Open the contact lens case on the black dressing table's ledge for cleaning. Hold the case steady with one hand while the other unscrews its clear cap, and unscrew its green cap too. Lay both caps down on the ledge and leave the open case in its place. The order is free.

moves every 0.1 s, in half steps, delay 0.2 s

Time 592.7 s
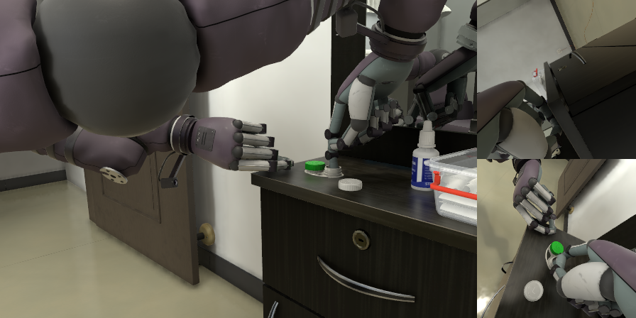C512 R543535392505599485468516593000t534588605i526600643m506531567r491530562l479530557e483499320 L519540422594520527472502596000t516448630i516443637m507462566r491463558l477465552e369512433

R500500500500500500500i500492502
Ri501500502 Lt500497500i500505500
Ri502505502 Li500506500
Ri502507501 Li500506500
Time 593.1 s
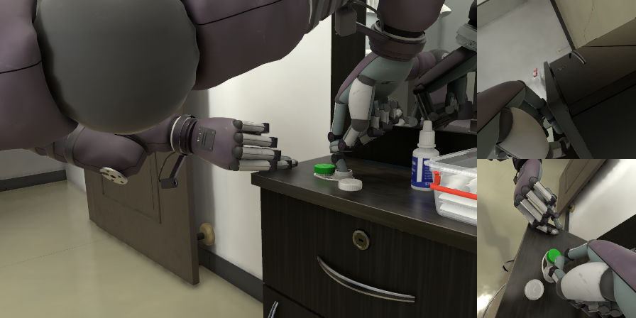C512 R543535392504599485468515594000t535586608i525586645m506531567r491530562l479530557e483499320 L519540422594521527472502596000t515463640i515443641m507465579r491468570l478469562e369512433

R496500499i503509500 L496496499i500506500
Ri503510499 Li500507499
Ri503511499 L499498499t501492497i502511495
R499502499i503511498 Lt503475490i505526486m500500496r500500496l500499497
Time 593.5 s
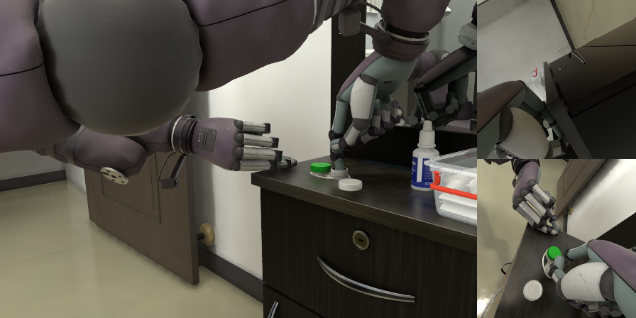C512 R543535392504599486468515594000t535586607i526595646m506531567r491530562l479530557e483498320 L519540422594520527472501596000t515462640i515448641m507465579r491468570l478469563e369512433

Ri502511498 Lt501482493i503518491
Ri501509498 Lt500491497i501508496m500500496l500499497
Ri500507498 Lt500498499i501502499m500500496r500499496l500499497
R497500500i500507497 L497498500t500499499m500500496l500499497
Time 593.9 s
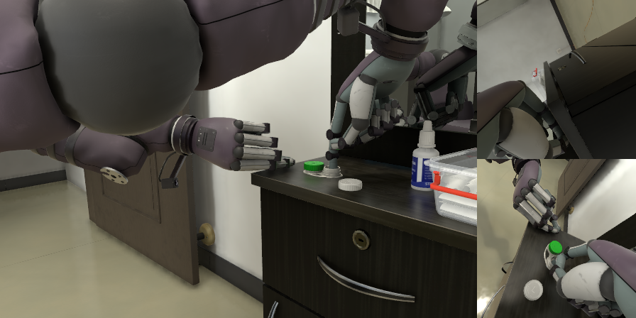C512 R543535392504599485468515593000t534588606i530611643m506531567r491530562l479530557e483498319 L519540422594521527472502596000t515461639i515452640m507465576r491468567l478468560e369512433

Ri500507497 Li500502499m500500496r500499497l500499497
Ri501507497 Li500502499m500499497r500499498
Ri501507496 Lm500499499r500499499
hold
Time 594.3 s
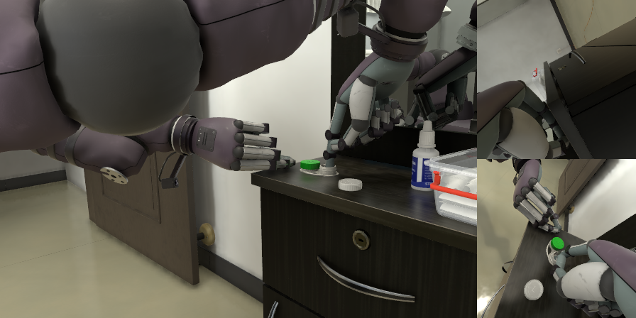C512 R543535392505599485468516593000t534588606i530619640m506531567r491530562l479530557e483498320 L519540422594521527472502596000t515463639i515451640m507465572r491467563l478467557e369512433

Ri499497500 Lm500500501r500500501l500500501
Ri499494503
Ri499494503
hold
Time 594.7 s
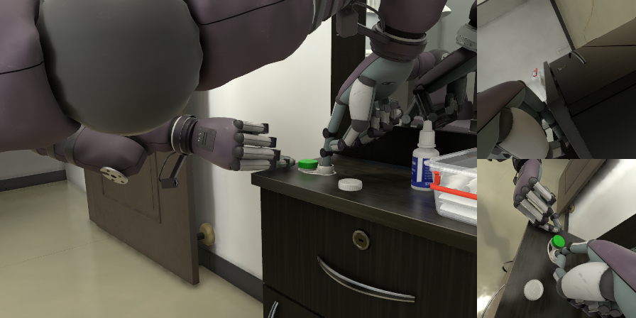C512 R543535392505599484468516593000t534588606i531624637m506531567r491530562l479530557e483498320 L519540422594521527472501596000t515462639i515450640m507464571r491466562l478466556e369512433

Ri500498501
hold
hold
Ri500499500
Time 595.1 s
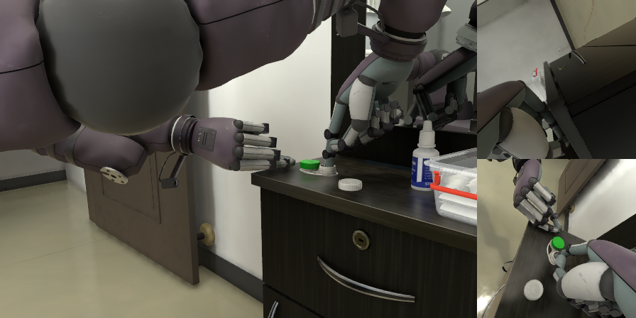C512 R543535392505599484468516593000t534588606i530618640m506531567r491530562l479530557e483498320 L519540422594521527472501596000t515462639i515450640m507464572r491466563l478466557e369512433

hold
Lt500499499i500501499m500500501
R499500499 L496496499500502500500t500510501i500491501m500500503r500501503l500501502
L494496497500504500500t500525501i500477501r500502506l500502505
R497502497499500499500 L493494499500508500500t500531501i499472501m499500503r500501506
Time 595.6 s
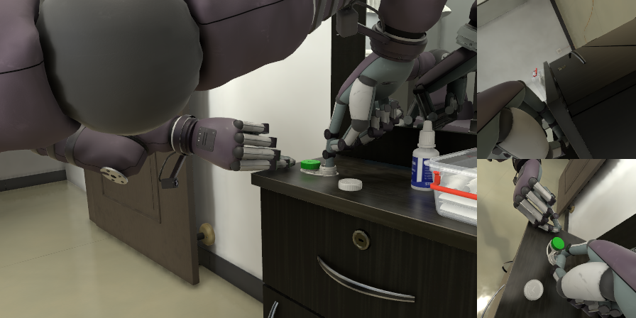C512 R543535392505599484468516593000t534588606i530617640m506531567r491530562l479530557e483498320 L519540422594521527472502596000t515463639i515450640m507464572r491466563l478466557e369512433

R497504497 L493494496500510500500i500480500m499500503r500501504l500501504
R498506496497500497500 L493492496500510500500t500511499m500501505
R498508496 L494494495499510499500m500501504
L494496495499510499500
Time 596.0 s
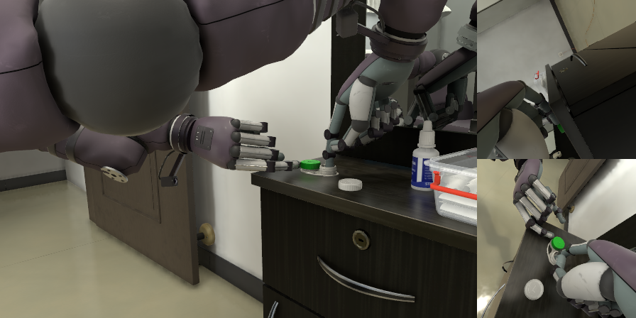C512 R543536392505599485468516593000t534588606i530618640m506531567r491530562l479530557e483498319 L518539421595521523476501597036t515494640i515422641m506464577r491468570l478468563e369508433

R499510499 L497496492500510500500i500501499
Ri499497501 L498496487500512500500t500499500
R499508499 L498496487500512500500
R499508499494500497500 L501496487500510500500
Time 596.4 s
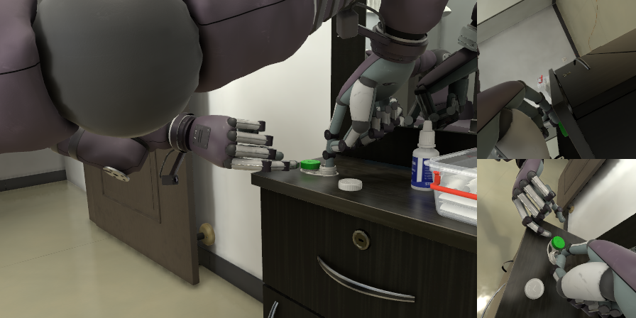C512 R543536392505599485468516594000t534588606i530619640m506531567r491530562l479530557e483499319 L518539420596521517482502598036t515494639i515422640m506465580r491468570l478468563e370505432

Ri499497501 L501496484500510500500
L502496483500510500500
L503498481499510501500
L505498480500510500500
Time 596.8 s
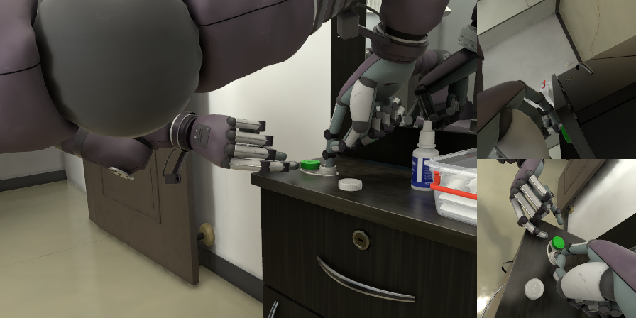C512 R543536392505599485468515593000t534588606i530618639m506531567r491530562l479530557e483499319 L518539418597521512487502599035t515493639i515422640m506465580r491468570l478468563e372503431

Ri499496502 L512498481499510499500
L526500486499508499500
L539498490499508499500
L544498494500506500500
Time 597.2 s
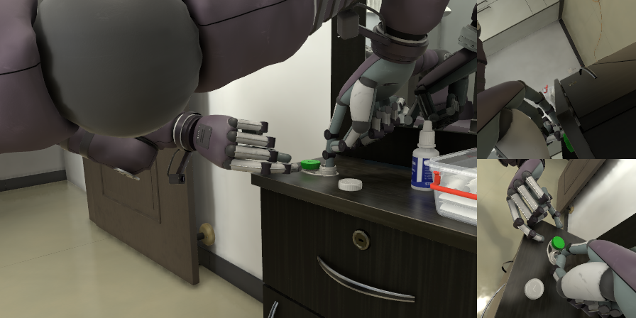C512 R543536392505599485468515593000t534588606i530618640m506531567r491530562l479530557e483499319 L520539414598521506493503600035t515493639i515422640m506465580r491468570l478468563e376503427

L538498494500506500500
L531498493
Ri498495502 L522496490500504500500
L515498489500504500500
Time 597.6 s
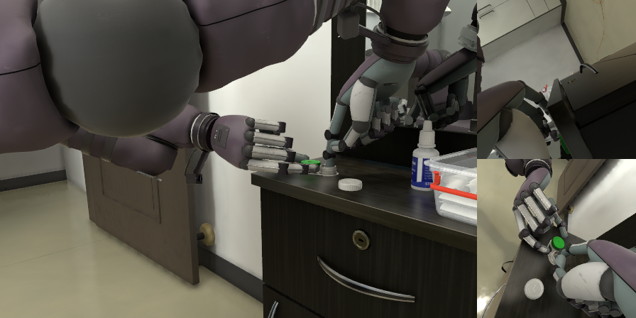C512 R543536392505599485468515594000t534588606i530618640m506531567r491530562l479530557e483499319 L526539413598521503496503600035t515493639i515422640m506465580r491468570l478468563e383506419

L507496490
L495498487
L488498486
L485498487
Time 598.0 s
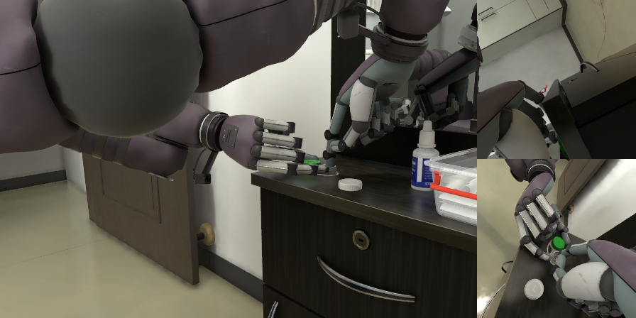C512 R543536392505599486468515593000t534588606i530618640m506531567r491530562l479530557e483499319 L529539412598521501499503600035t515493639i515422640m506465580r491468570l478468563e388510413

L484496488501498499500
L485496487
R497508497 L485496489500498500500
L487498488
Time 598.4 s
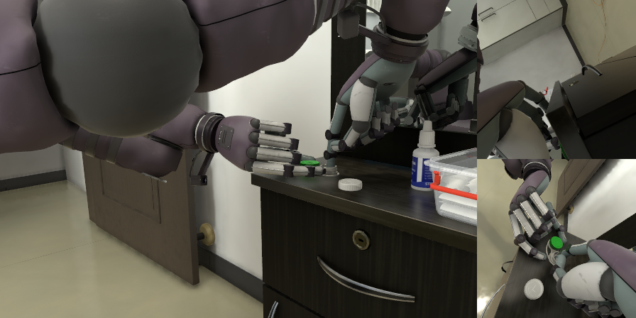C512 R543536392505599486468515594000t534588606i528618640m506531567r491530562l479530557e483499319 L527539410598520502498503600035t515494639i515422640m506465580r491468570l478468563e384506418

Ri500495502 L488498489
hold
Ri501495501
hold
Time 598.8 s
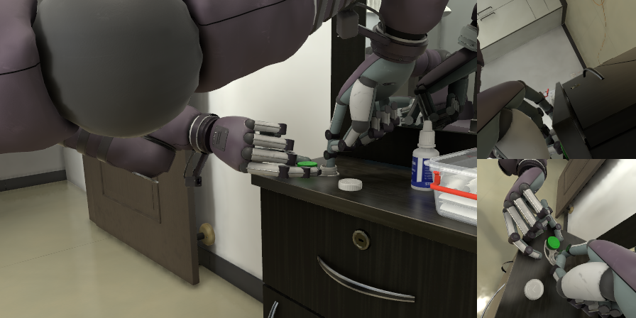C512 R543536392505599485468515594000t534588606i528617640m506531567r491530562l479530557e483499319 L525539408598521502497503600035t515494639i515422640m506465580r491468570l478468563e382504420

hold
hold
Lt500501500i500505500
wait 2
Ri501495502 Li500504500
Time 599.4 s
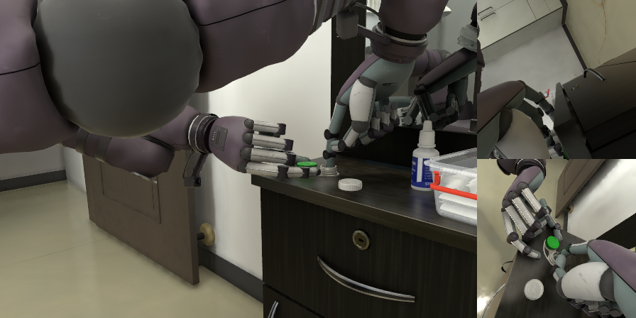C512 R543536392505599485468515594000t534588606i529617640m506531567r491530562l479530557e483499319 L525539408598521502497503600035t515495639i515425640m506465580r491468570l478468563e382504420

Li500504500
Lt500501500i500504500
Ri501496502 Li500504500
Li500504500
Li500504500
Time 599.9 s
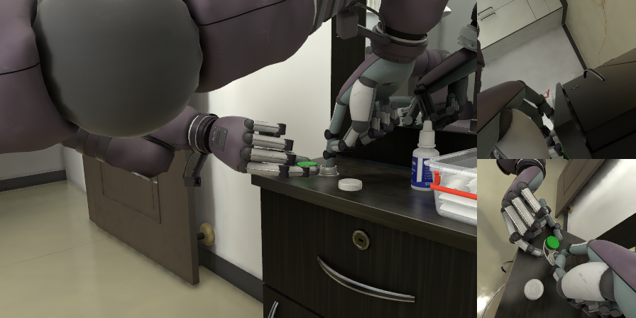C512 R543536392505599485469515594000t534588606i529617640m506531567r491530562l479530557e483499318 L525539408598521502497503600033t515496639i515432640m506465580r491468570l478468563e382504420

Lt500501500i500504500
Li500504500
Li500504500
Li500504500
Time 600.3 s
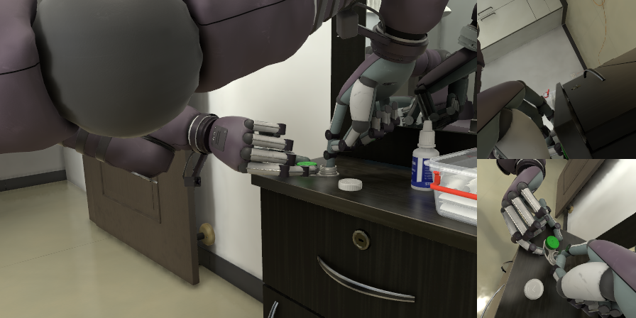C512 R543536392505599485469515594000t534588606i530617640m506531567r491530562l479530557e483499318 L525539408598521502497503600031t515497639i515436640m506465580r491468570l478468563e382504420

Li500504500
Lt500501500i500504500
Li500504500
Li500505500
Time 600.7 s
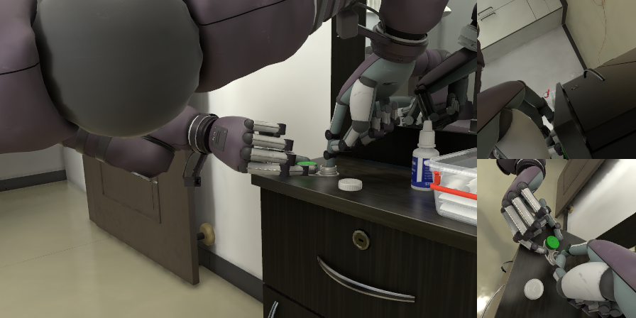C512 R543536392505599485469515594000t534588606i530617640m506531567r491530562l479530557e483499318 L525539408598521502497503600029t515497639i515441640m506465580r491468570l478468563e382504420

Lt500501500i500505500
Li500505500
Li500505500
Li500505500
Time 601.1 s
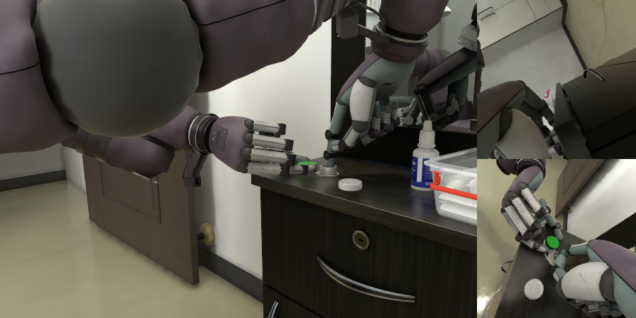C512 R543536392505599485469515594000t534588606i530617640m506531567r491530562l479530557e483499318 L525539408598521502497503600028t515499639i515446641m506465580r491468570l478468563e382504420

Li500505500
Li500505500
Ri500496501 Lt500496500i500504498l500500499
Lt500491500i501507496m500500497r500499497l500499497
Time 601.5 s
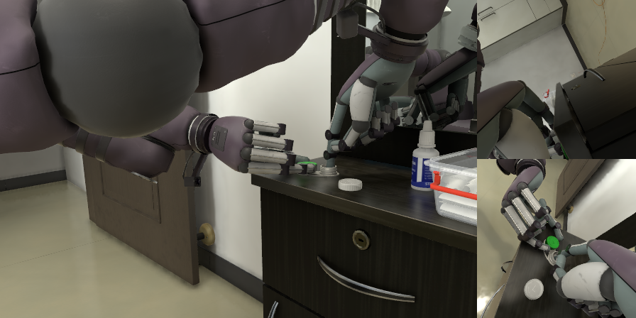C512 R543536392505599485469515594000t534588606i530617640m506531567r491530562l479530557e483499318 L525539408598521502497503600026t515499639i515452641m506465580r491468570l478468563e382504420

Lt501486500i502511494m500500496r500500496
Ri500496501 Lm500500496r500500496l500499497
Lt500487499i502514495m500500496r500499496l500499497
L497498500m500500496r500499496l500499497
